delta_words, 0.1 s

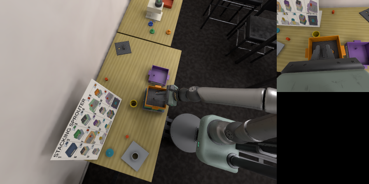R 144 741 197, -69 71 13, 17 -1 98, 22. Base. Camera 906, 4 96 29, 100 -4 0

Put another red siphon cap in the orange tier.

R left 42 up 15 away 20 cw 2 tipleft 1 B500500500
